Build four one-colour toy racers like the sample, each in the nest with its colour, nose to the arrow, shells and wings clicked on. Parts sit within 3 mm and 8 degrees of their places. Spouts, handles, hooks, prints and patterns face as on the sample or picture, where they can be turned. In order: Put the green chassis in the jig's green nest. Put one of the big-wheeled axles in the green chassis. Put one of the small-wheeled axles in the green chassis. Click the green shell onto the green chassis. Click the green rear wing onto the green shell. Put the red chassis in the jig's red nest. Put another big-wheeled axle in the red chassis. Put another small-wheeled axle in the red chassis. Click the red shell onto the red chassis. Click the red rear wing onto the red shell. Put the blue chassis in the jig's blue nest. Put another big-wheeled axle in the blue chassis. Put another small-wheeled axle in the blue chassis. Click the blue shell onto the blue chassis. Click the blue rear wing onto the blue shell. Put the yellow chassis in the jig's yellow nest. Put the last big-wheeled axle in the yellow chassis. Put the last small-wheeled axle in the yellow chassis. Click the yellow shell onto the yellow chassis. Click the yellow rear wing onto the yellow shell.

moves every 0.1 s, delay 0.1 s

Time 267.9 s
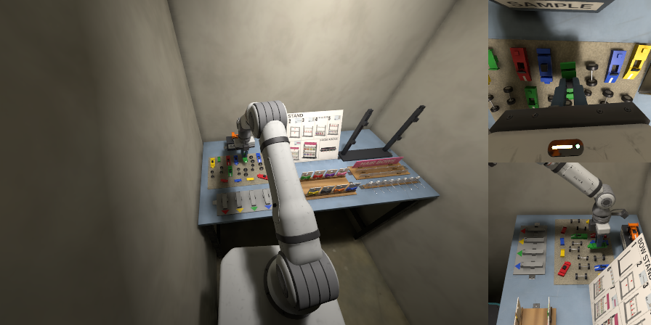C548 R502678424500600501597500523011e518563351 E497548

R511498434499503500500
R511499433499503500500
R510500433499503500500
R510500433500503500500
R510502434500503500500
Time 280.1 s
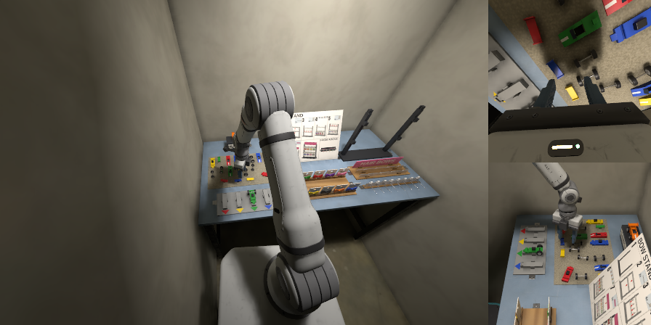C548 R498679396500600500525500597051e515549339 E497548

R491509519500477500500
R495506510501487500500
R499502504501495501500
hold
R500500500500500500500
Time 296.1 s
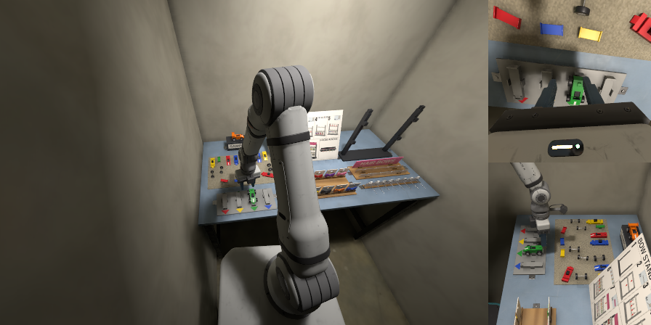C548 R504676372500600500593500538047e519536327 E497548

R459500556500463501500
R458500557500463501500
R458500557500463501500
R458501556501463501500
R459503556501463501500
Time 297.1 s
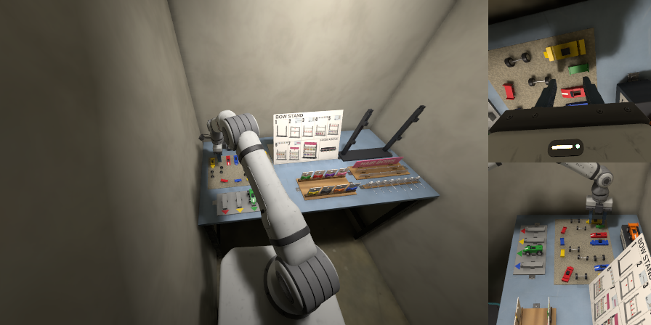C548 R463680426500600499494501600047e499575351 E497548

R496503507501495500500
hold
hold
R500500500
R500501500
R500509500
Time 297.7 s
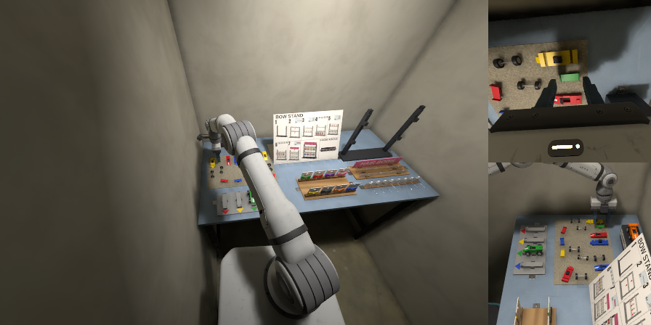C548 R461682429500600500487500599047e497583353 E497548

R500517500500501500500
R500518500
R500513500500501500482
R500507500
hold
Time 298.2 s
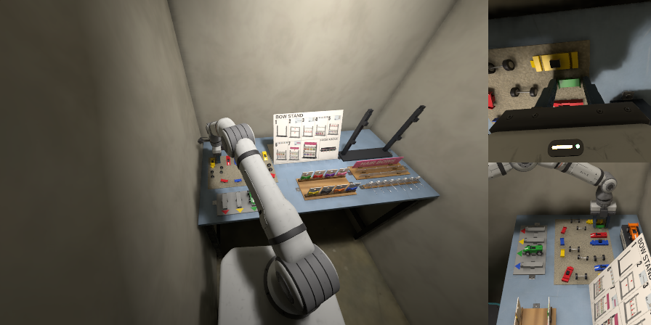C548 R461688429500600500488500599047e496587354 E497548

hold
hold
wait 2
R501495499
R503488497500502500500
R509474488500508500500
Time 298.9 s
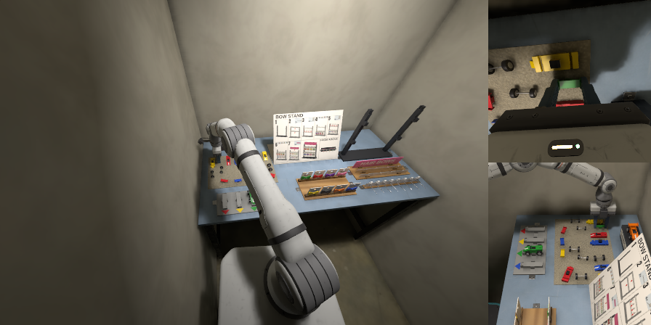C548 R462688429500600500488500599039e496587354 E497548

R518464477500517500500
R530465463500527500500
R539476451500535500500
R544488445500539499500
R545495444499540499500
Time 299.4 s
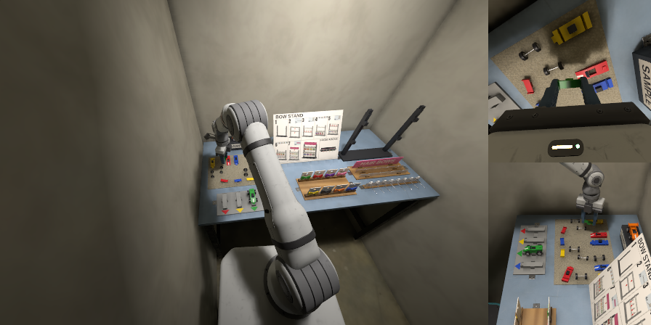C548 R475674413499600501530500595039e503562346 E497548

R545499444499540499500
R545500444499541500500
R545500444499541500500
R544501445499540499500
R541505449499537499500
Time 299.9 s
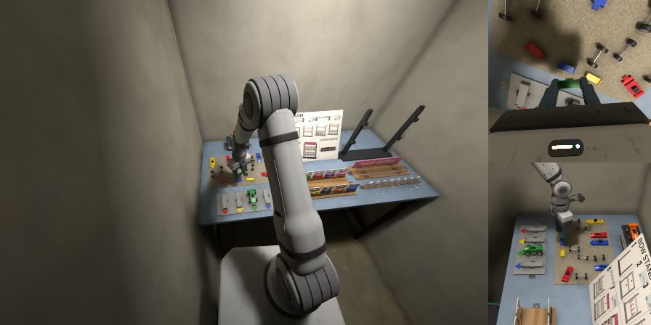C548 R497673385499600500585501552039e514542332 E497548

R536508455500533499500
R526508468500523499500
R515507482500513499500
R505505493499505500500
R501504498
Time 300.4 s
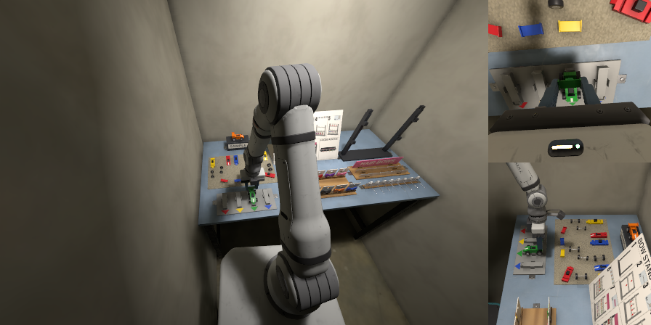C548 R511677368500600500599500513039e522535326 E497548

R500502500500500500500
hold
hold
hold
R500501500
R500503500
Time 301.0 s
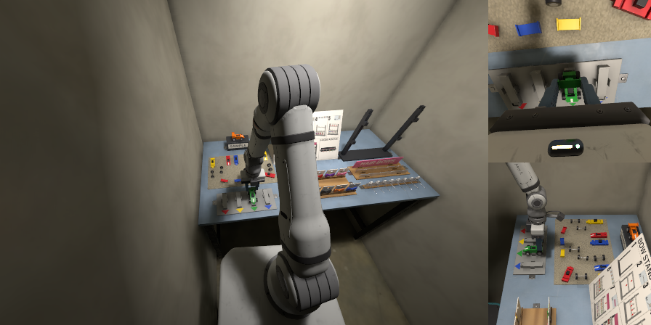C548 R511678368500600500599500512039e521536327 E497548

R500505500
R500506500
R500507500
R500507500
R500509500
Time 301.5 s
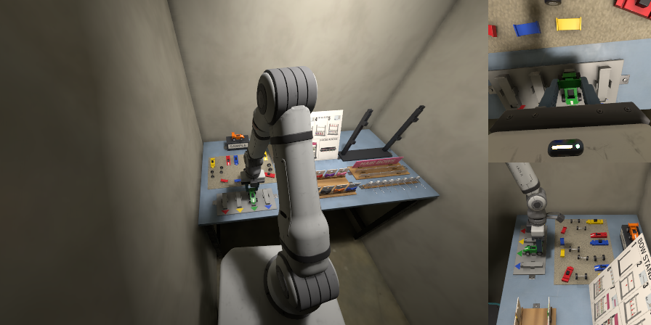C548 R511680368500600500599500512039e521537329 E497548

R500510499
R500511499
hold
R500510499
hold
R500509499
R500506499
R500502499499500500510
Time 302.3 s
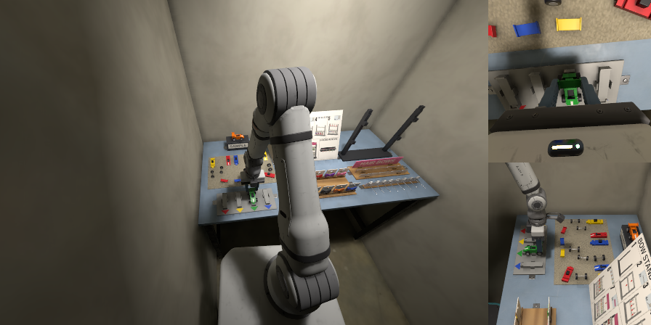C548 R511680368500600500599500512039e521537329 E497548

R500501499499500500508
R500502499500500500500
hold
R500499500
R500494500
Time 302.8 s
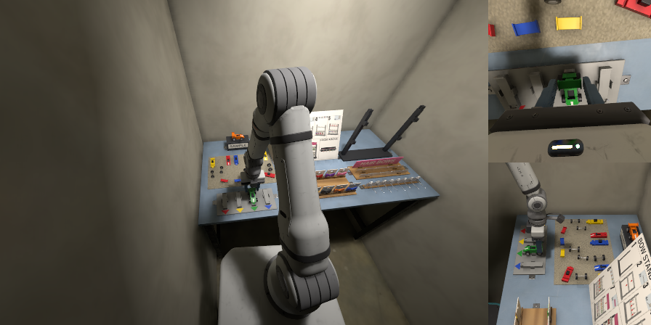C548 R511680367500600500599500512047e521538329 E497548

R500489500500501500500
R502483502500503500500
R504480505500508500500
R509484511500519500500
R514493517500531500472
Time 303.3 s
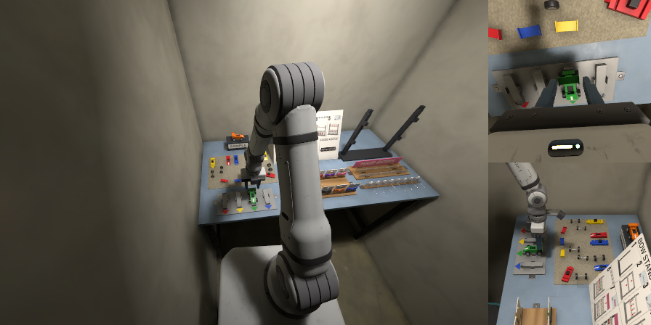C548 R512674369500600500600500507047e523534325 E497548

R518499523500539500500
R521500525500543499500
R521500525500545499500
R521500525500546500500
R521500526500546500500
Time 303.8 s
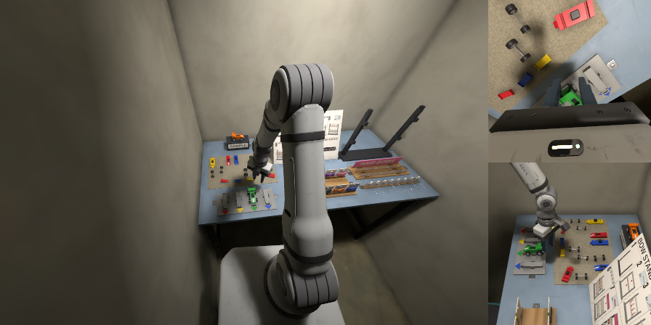C548 R521672379500600500583500444028e528536328 E497548

R522502526500545499500
R521507526500545499500
R521513525500545499500
R520519524500542500500
R517521521501537499500
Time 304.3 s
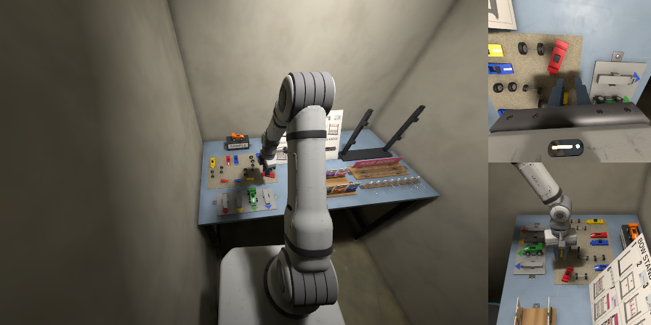C548 R532675392500600499518499402019e534542336 E497548

R512517514501526499500
R507509508501515500500
R503504503500506500500
R501501501500502500500
hold
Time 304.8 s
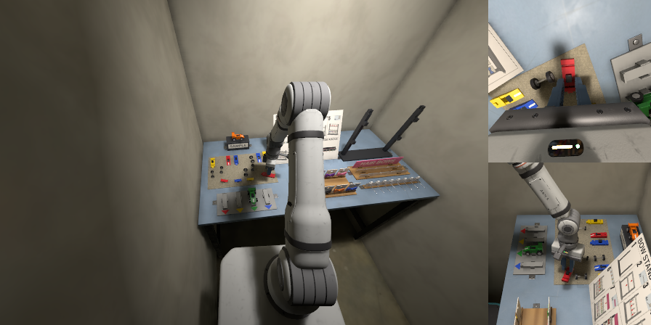C548 R537682399500600500477500403019e537549343 E497548

hold
R500506500
R500512501
R500514501
R500509500500500500481
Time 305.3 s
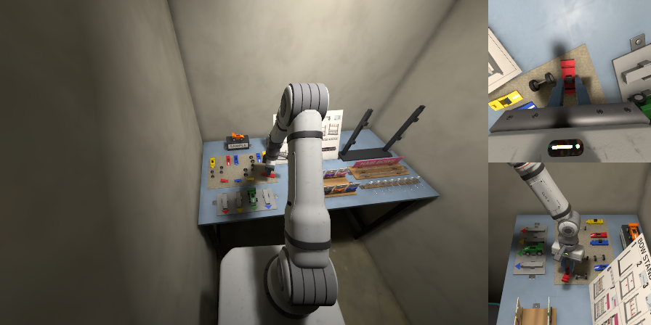C548 R537684399500600500477500403019e537551344 E497548

R500505499
hold
R500501500
hold
hold
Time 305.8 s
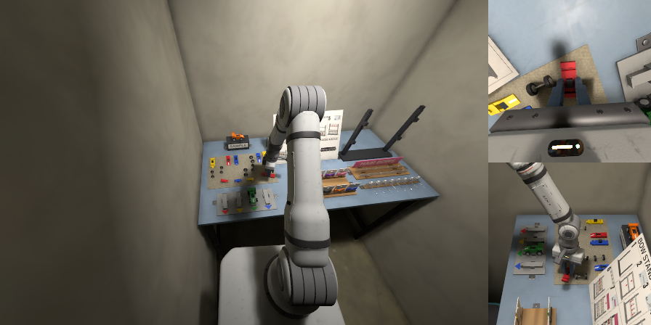C548 R537687399500600500477500403019e537552346 E497548

hold
hold
hold
R500499500
R499497499
R496492497500497500500
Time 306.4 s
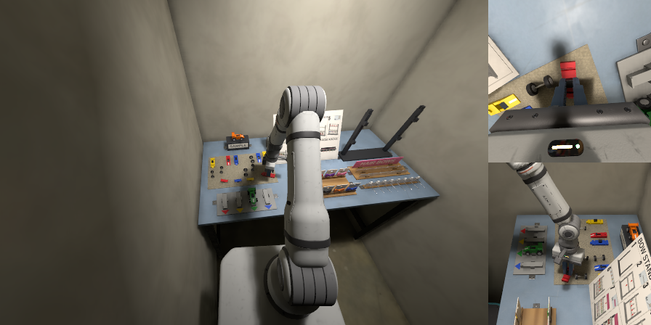C548 R537687399500600500477500403011e537552346 E497548

R491488493500492500500
R479484485500480500500
R466483477500469500500
R456483470500461500500
R452484466500457501500
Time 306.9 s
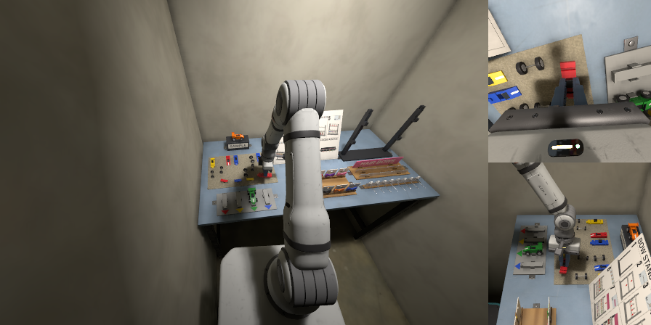C548 R529681394500600500502500400011e532546340 E497548

R451486465500455501500
R451490465499454501500
R451495465499454501500
R451499465499455501500
R451503465500455501500
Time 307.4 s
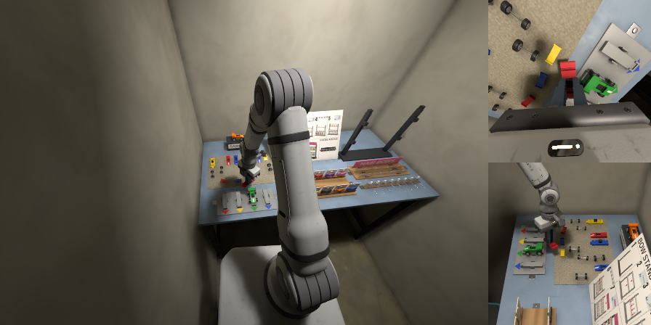C548 R504675376500600500573500431011e519538329 E497548

R451507466500455500500
R454511468500458500500
R460513471499463501500
R472510480499474501500
R484505489500485501500
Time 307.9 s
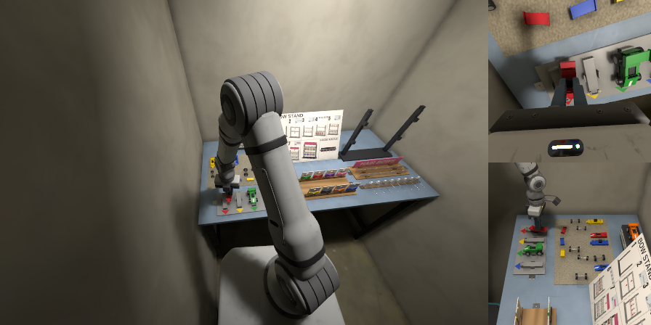C548 R481679360501600500600499499011e503538322 E497548

R494503496
R499503499
hold
R500501501500500500500
hold
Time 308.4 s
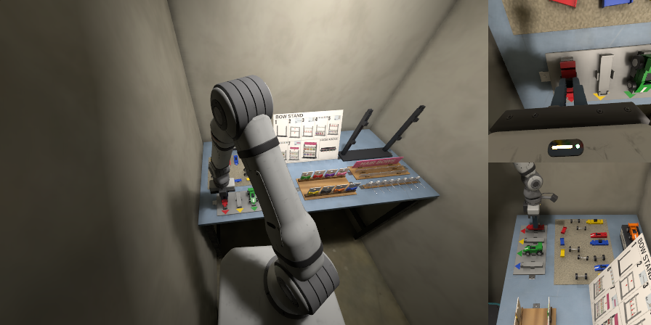C548 R476681357500600500599500513011e500540322 E497548

hold
R500499499
R499499498
R499500498497500499500
R500501499495500499500
R500502501
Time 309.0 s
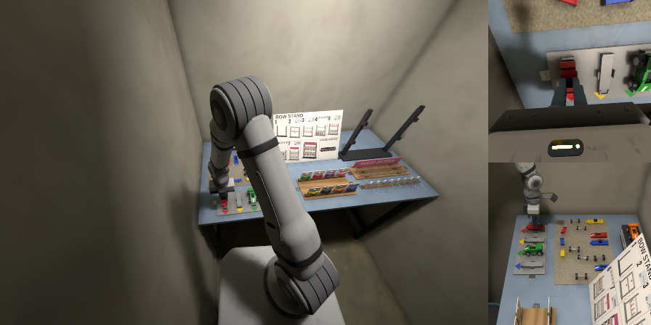C548 R476681356501600498599500513011e500540322 E497548

R500503501
R500503501
R500503501
R500503500503500500500
R500503500505500501500
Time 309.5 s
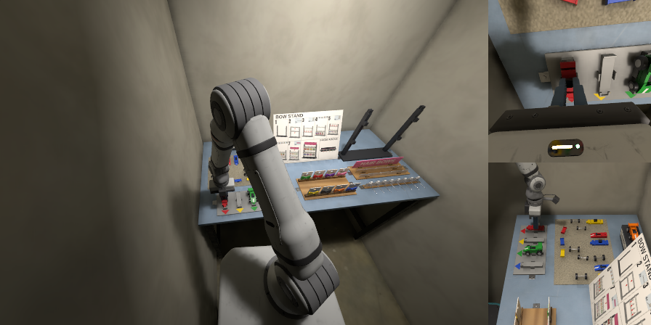C548 R476683357501600496599500513011e499541324 E497548

hold
R500501500
hold
hold
R500501500500500500510
R500501500500500500508
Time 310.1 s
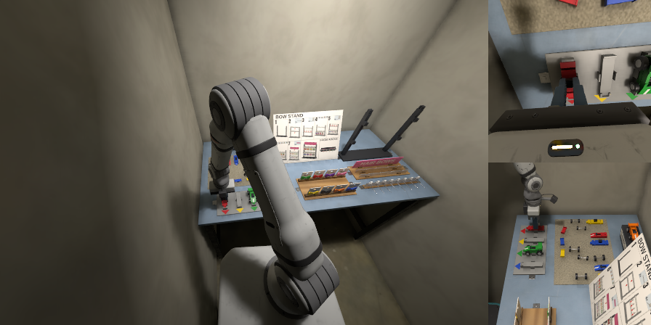C548 R476683356500600500599500513011e499541323 E497548

hold
hold
R500497500
R500493500
R501487502500501500500
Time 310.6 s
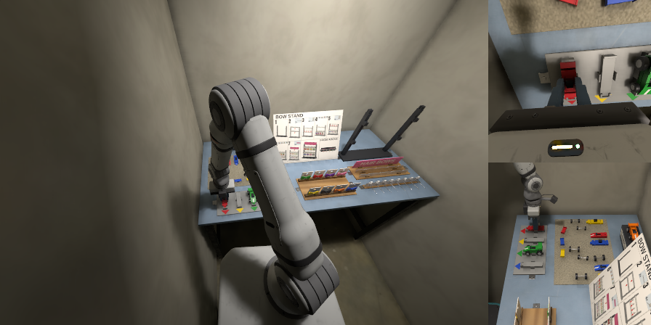C548 R476683356500600500599500513019e499541323 E497548

R504482506500504500500
R509483518500510500532
R517490533500519500500
R524497547500527500500
R528500555500532500500
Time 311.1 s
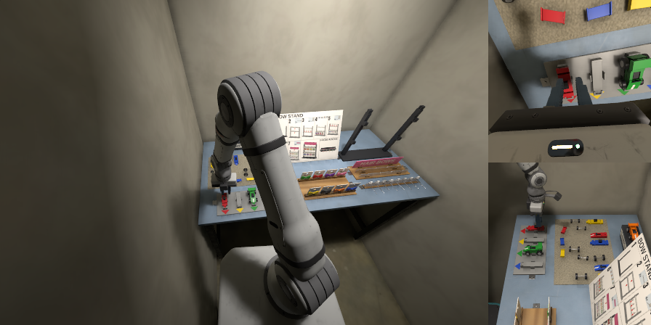C548 R480676364500600500600500499026e504538323 E497548

R530501558500533500500
R530500560500534499500
R531500560500534499500
R531500560500534499500
R530501559501534500500
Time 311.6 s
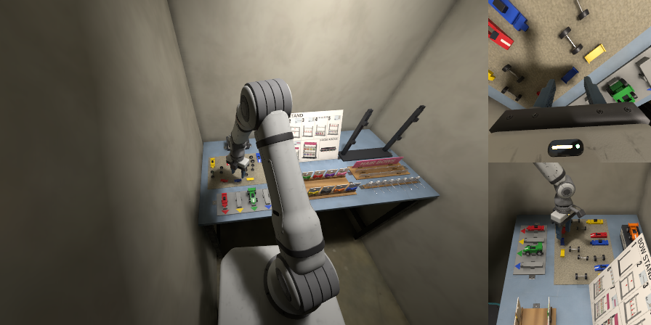C548 R495676393500600499583500444051e514546336 E497548

R530503560501534500500
R529507557501533499500
R527513553500531499500
R521514541500524500500
R513510526501515500500
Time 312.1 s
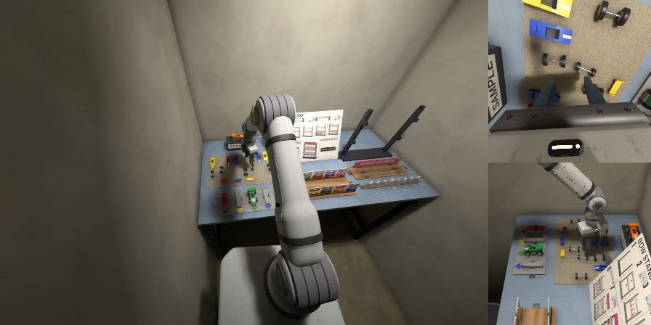C548 R510679422500600499537499407051e522562351 E497548

R506504512501507500500
R501501504
hold
hold
hold
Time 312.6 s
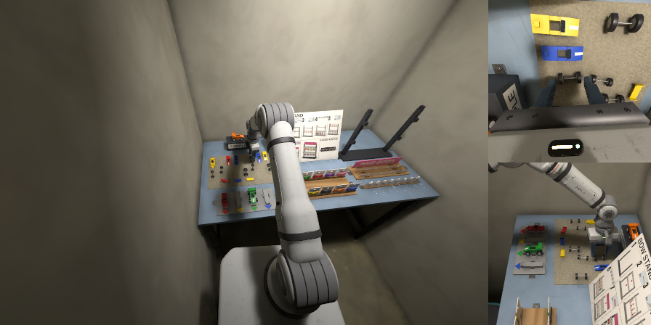C548 R514682429500600499524499403051e524568355 E497548

hold
R500508499
R499516499500501500500
R499517499
R500511501501501500482
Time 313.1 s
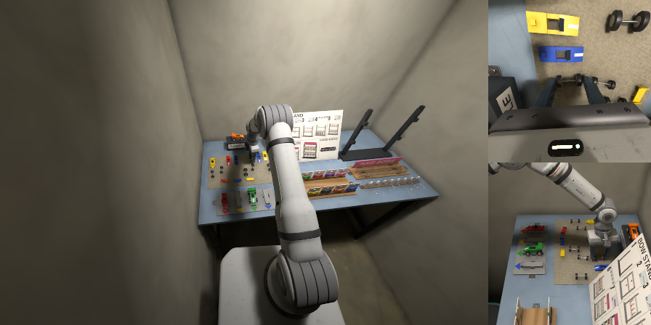C548 R513686429500600499523499403051e524570356 E497548

R500506500
R500503500500500500500
hold
R500500500
hold
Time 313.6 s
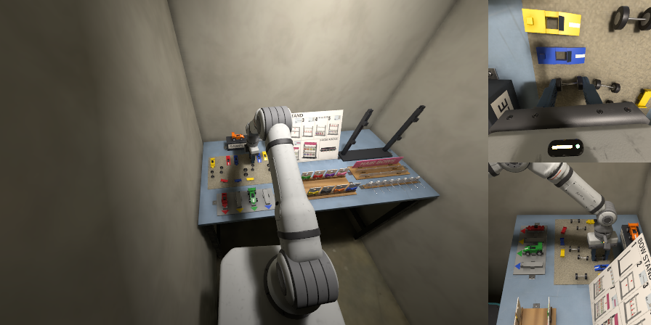C548 R513688429500600500523500403043e524572357 E497548

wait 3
R500495499
R500489499
R498480496500497500500
R494476489500493500500
R485480474500484500500
R477490459500475500500
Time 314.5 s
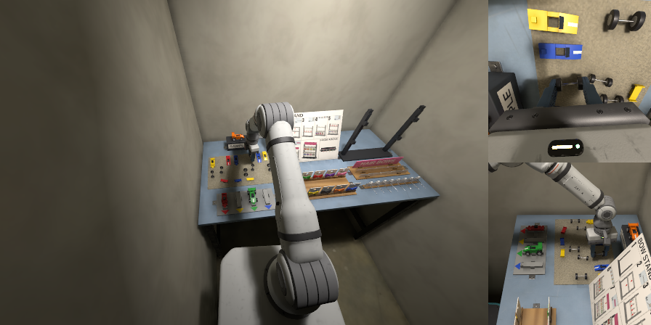C548 R512682427500600500527500404043e524567354 E497548

R471497447500468500500
R468499442500464500500
R466499440499462500500
R466499440499462500500
R466499440499463500500
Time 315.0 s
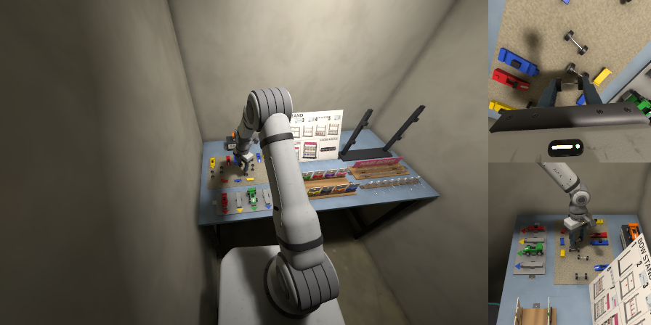C548 R498679402500600501574500432043e515551342 E497548

R467500440499463501500
R467500441499463501500
R468500444500465500500
R473501453500471500500
R480504465499478500500
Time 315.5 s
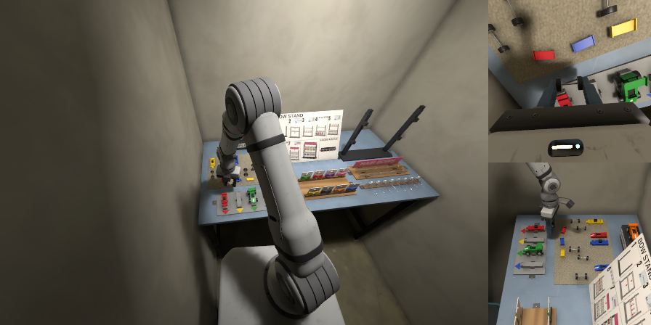C548 R481679372500600500600500491043e504542328 E497548

R490505481499488501500
R496504493499495500500
R499503499
R500503500500500500500
R500502500
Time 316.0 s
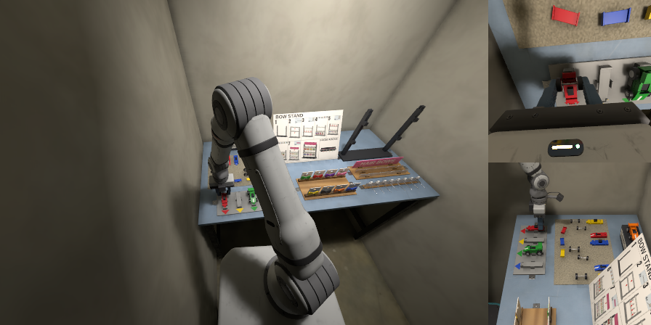C548 R475681362500600500599500512043e500541324 E497548

hold
hold
R500502500
R500504500
R500507500
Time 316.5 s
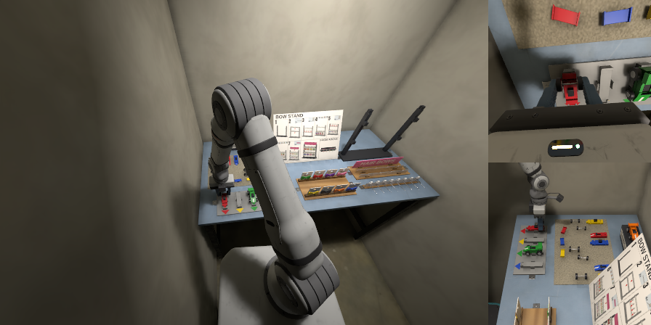C548 R475682362500600500599500512043e500542325 E497548

R500509500
R501509500
R501507500
R500503500
hold
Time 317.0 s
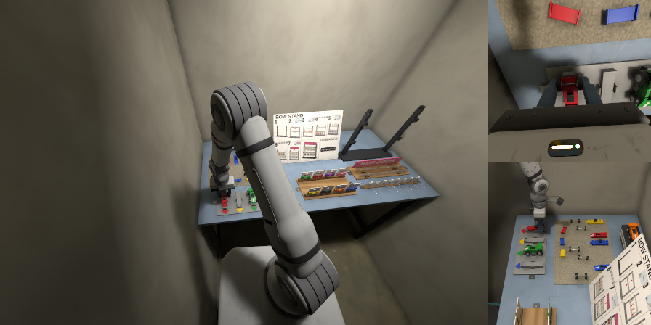C548 R475686362500600500599500512043e498544327 E497548

hold
hold
R500500500500500500510
R500500500500500500508
hold
hold
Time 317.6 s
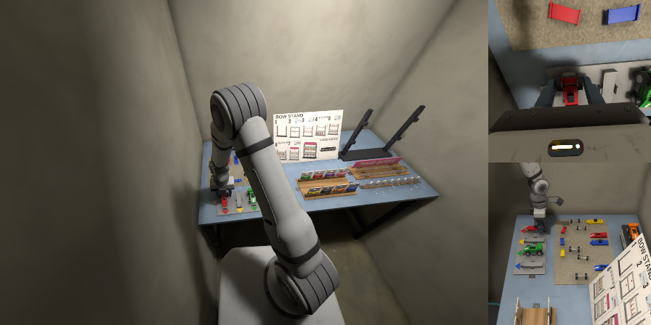C548 R475686362500600500599500512051e498544327 E497548

R500497499
R500492499
R499482501500498500500
R498472504500495500500
R494471511500486500500
